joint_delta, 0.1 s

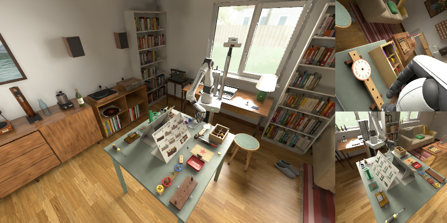R joints 18 11 125 -106 -64 42, 532 11 134, 37 3 -93, -1 100 2, 3, tips 21 48 177, 22 84 179, 9 62 105, -14 57 94, -30 55 84. Torso joints 581. Base. Camera 1767 191 1064, -76 -34 -56, -40 92 -1

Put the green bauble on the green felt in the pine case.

R561488514486506504499t500500500i501501500m500500500r500500499l500500500 B500500500
